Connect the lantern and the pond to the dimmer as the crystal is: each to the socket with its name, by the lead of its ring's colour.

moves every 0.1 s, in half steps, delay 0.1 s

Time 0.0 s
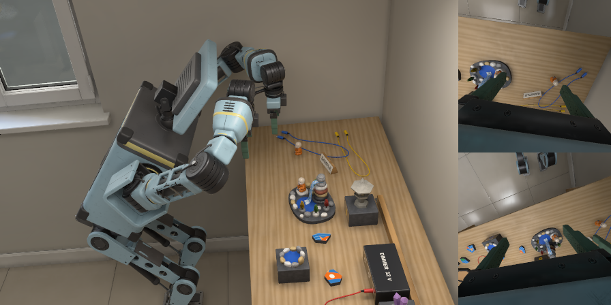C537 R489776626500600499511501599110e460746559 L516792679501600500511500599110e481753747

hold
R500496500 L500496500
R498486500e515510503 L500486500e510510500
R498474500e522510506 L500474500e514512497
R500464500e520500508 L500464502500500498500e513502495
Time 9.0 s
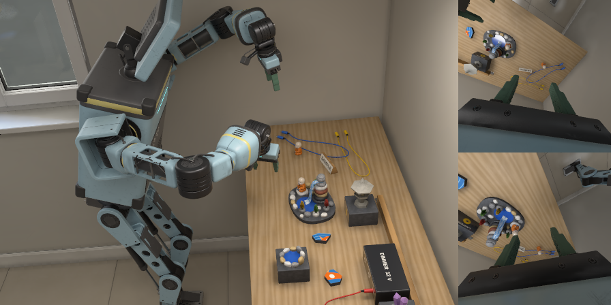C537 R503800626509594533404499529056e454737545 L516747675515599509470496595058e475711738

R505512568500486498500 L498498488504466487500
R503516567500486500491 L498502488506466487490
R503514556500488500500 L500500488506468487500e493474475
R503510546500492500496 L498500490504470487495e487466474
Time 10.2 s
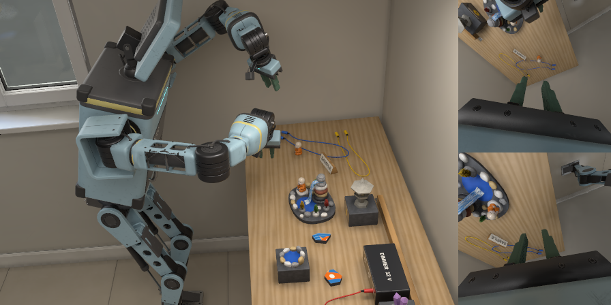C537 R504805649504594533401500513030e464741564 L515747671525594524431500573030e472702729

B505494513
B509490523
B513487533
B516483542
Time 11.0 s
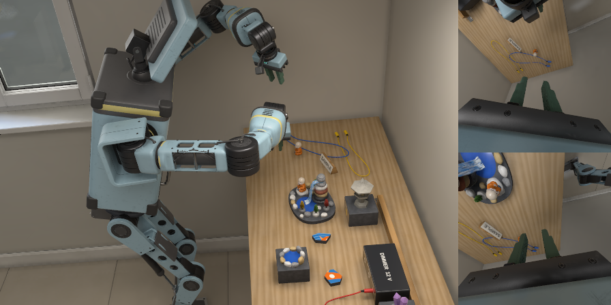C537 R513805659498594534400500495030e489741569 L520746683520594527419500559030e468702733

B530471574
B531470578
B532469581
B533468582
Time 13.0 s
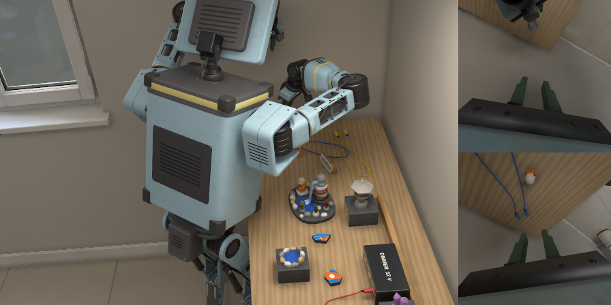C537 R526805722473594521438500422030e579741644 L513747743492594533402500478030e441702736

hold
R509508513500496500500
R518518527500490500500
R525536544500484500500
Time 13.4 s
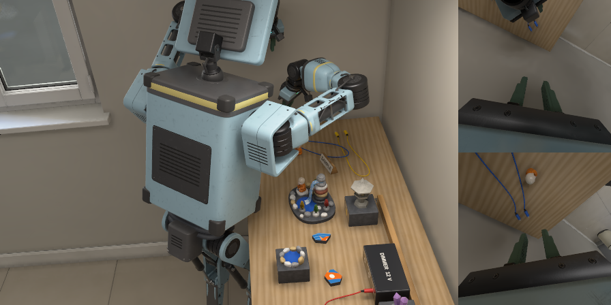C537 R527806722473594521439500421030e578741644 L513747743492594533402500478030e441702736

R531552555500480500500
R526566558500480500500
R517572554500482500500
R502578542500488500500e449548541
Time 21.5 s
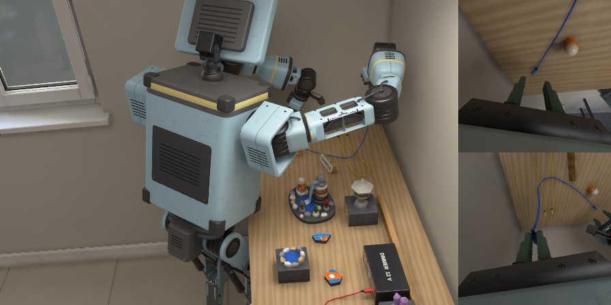C537 R609781702496594534401500486011e593732608 L532822730469594515456500410036e476747723

L475544509500516500500
L470556514500520498500
L468564512500524498500e478518523
L468562512500524500500e481518518
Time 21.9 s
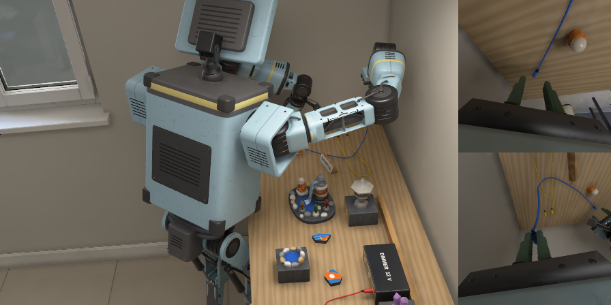C537 R609781702495594534401500486011e594732608 L528831732471594518446500416036e472750726

L472558512500520500500e484520513
L476554511500514500500
L483542509
L489532508500502500500
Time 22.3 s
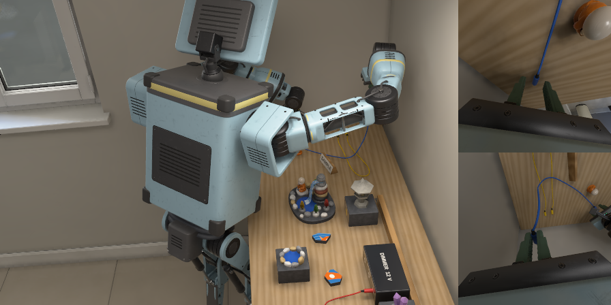C537 R609781702496594534401500486011e594732608 L522844734474594523434500425036e469754729

L496524503
L498518502
hold
hold
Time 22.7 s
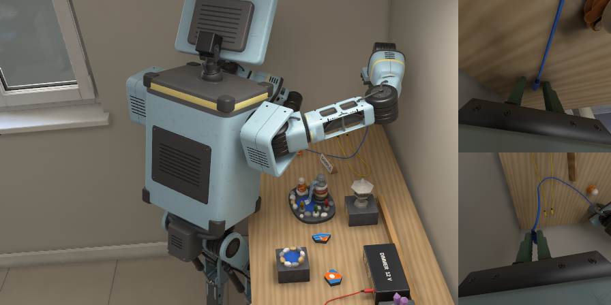C537 R609781702496594534401500486011e593732608 L520848735475594523434500425036e468757729

hold
hold
L498506498
L495502497498500500464
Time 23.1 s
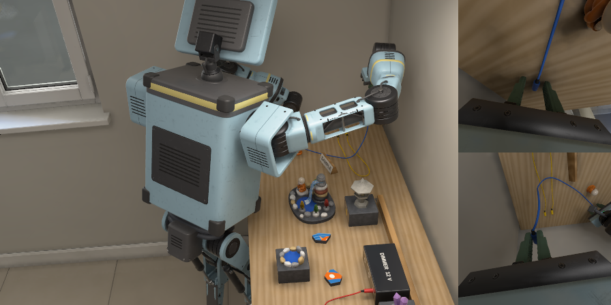C537 R609781702496594534401500486011e594732608 L520848735475594523434501425036e468757729

L497500496
hold
L497500494
R500498500 L497498496
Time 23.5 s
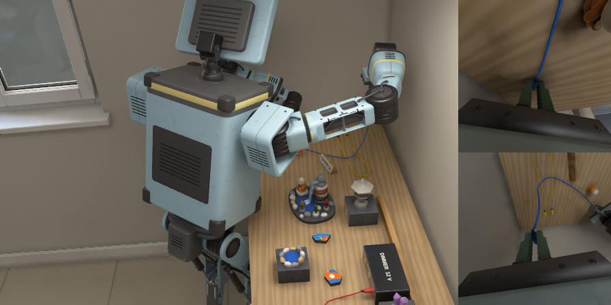C537 R609781702495594534401500486011e594732608 L520848735475594523434501425011e468757730

L502484498
L507464497
L511440492
L512424489500502500500e503448504
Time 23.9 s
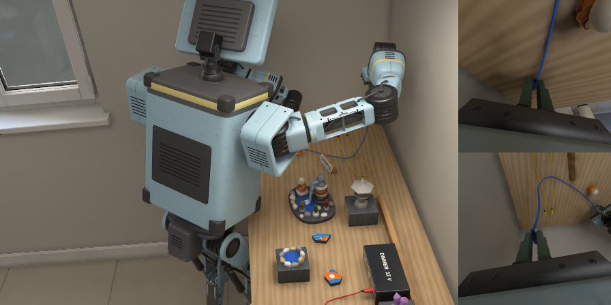C537 R609781702496594534401500486011e594732608 L521845734475594523434500425011e468755730

L513412491500504502500e503440504
R498500500 L511406494500506502500e499440504
R487490498500498502500 L507404497500508502500e493440505
R473470495502494502500 L507396503502512502500e488432502
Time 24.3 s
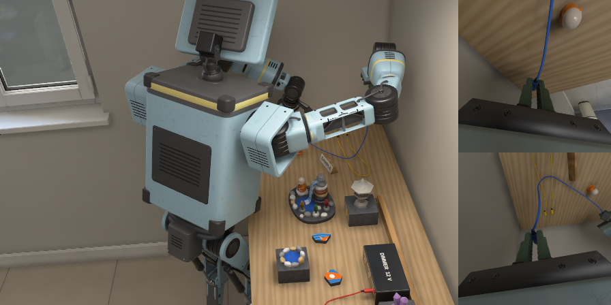C537 R609781702495594534401500486011e594732608 L523827732475594524432500427011e467743732

R448462486504492499500 L503394504502516502500
R424458478504492499500 L503392504502518502500
R409460473502492502500e501480461 L501392506500516502500
R402464470502492502500e499478465 L502392508500516502500
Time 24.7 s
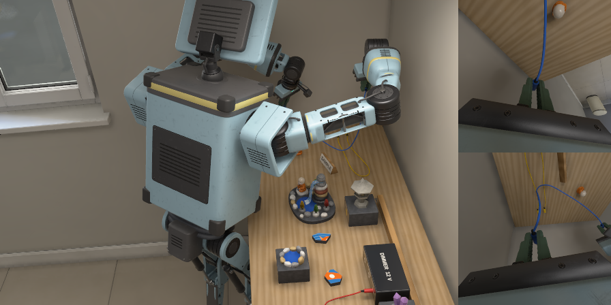C537 R598774699494593536402501481011e594730603 L524804733477593528424501435011e464729732

R398472467502494502500e498482470 L502392508502518502500
R397476463500496502500e497486476 L503392507502518502500
R399478465500496502500e498486478 L503396506502516502500
R408482467500496502500e497486486 L503406506502514502500
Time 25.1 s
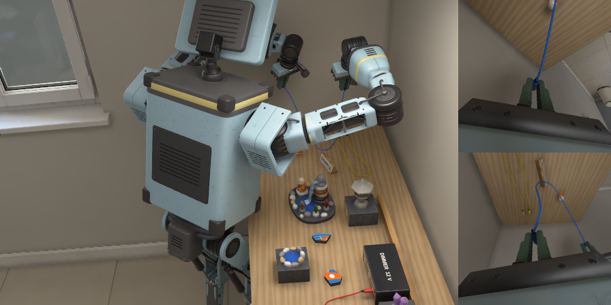C537 R577767692492592537403501477011e594725596 L525780734480593532416500445011e461716731

R430488475e498488490 L503430504502512502500
R454490483500498502500 L503450504500508502500
R476494492 L502476502
hold
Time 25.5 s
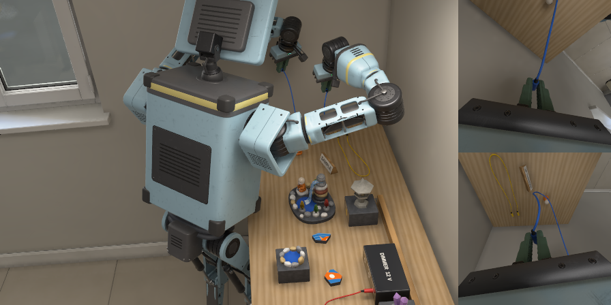C537 R561763687490592538403500475011e593723594 L525764735481592534412500453011e459709729

L500500500
hold
hold
hold
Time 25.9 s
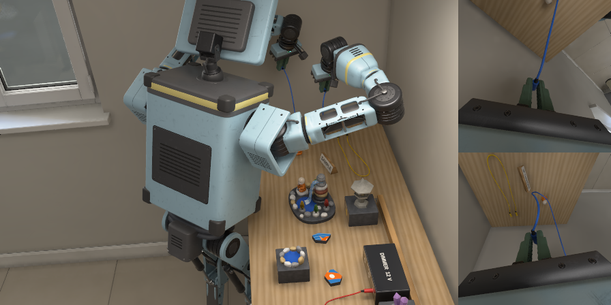C537 R560763686490592538403500475011e593723594 L525763735481592534412499453011e459709729

hold
hold
hold
hold
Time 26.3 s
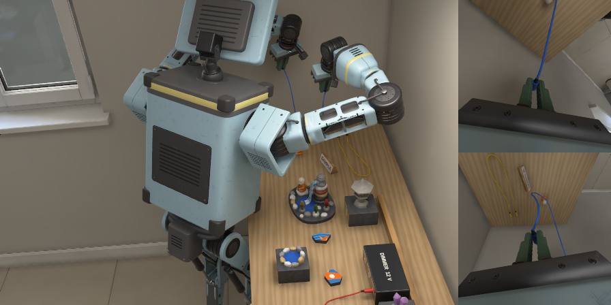C537 R560763686490592538403500475011e593723594 L525763735481592534412500453011e459709729

hold
hold
B499500496
B499500490
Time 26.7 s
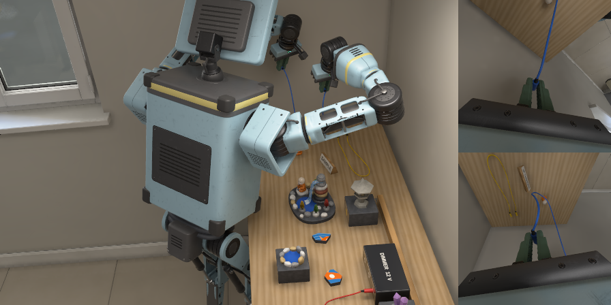C537 R560763686490592538403500475011e593723594 L525763735481592534412500453011e459709729

B499500482
B498500475
B497500469
B497500463
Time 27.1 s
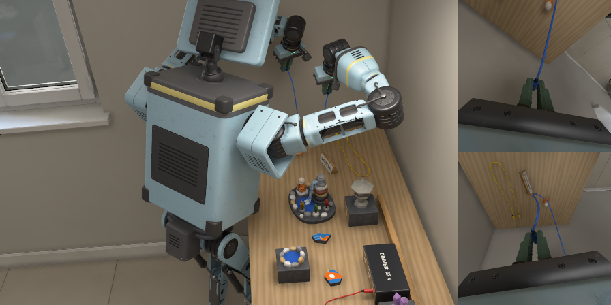C537 R563763681492592538402500480011e591723587 L530763731483592535410499457011e464709728

B496500456
B495500450
B495500445
B495500440
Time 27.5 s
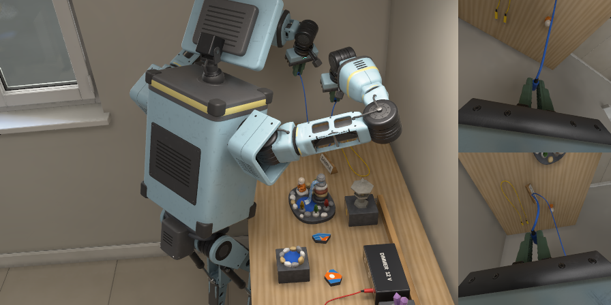C537 R568763666497592539400500492011e584723569 L542763720487592537405499469011e476709725

B495500435
B494500430
B493501426
B493501423
